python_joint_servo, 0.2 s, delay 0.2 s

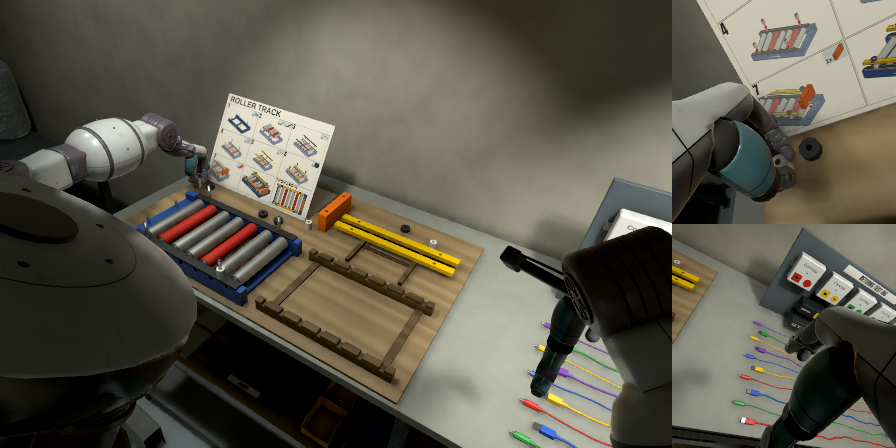R joints 105 59 -45 126 -111 102 -126, 635 -256 320, 0 0 -100, 100 0 0, 119, tips 21 -14 152, 30 130 154, 6 130 155. L joints 81 79 -54 62 77 -49 13, 698 892 38, 0 0 -100, -88 -48 0, 9, tips 21 -45 153, 30 -74 154, 6 -74 154. Torso joints 413. Base. Camera 128 -288 795, 59 55 -59, 72 -70 6
right.servo_j([1.826, 1.037, -0.786, 2.193, -1.932, 1.773, -2.196])
right.gripper.move(0.119)
right.move_thumb(0.021, -0.014, 0.152)
right.move_index(0.030, 0.130, 0.154)
right.move_middle(0.006, 0.130, 0.155)
left.servo_j([1.412, 1.386, -0.938, 1.084, 1.352, -0.857, 0.222])
left.gripper.move(0.009)
left.move_thumb(0.021, -0.045, 0.153)
left.move_index(0.030, -0.074, 0.154)
left.move_middle(0.006, -0.074, 0.154)
torso.move(0.413)
base.move(0.000, 0.000, 0.000)

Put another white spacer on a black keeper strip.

left.servo_j([1.417, 1.458, -0.895, 1.204, 1.458, -0.913, 0.076])
left.gripper.move(0.000)
left.move_thumb(0.022, -0.055, 0.149)
left.move_index(0.030, -0.066, 0.152)
left.move_middle(0.006, -0.071, 0.153)
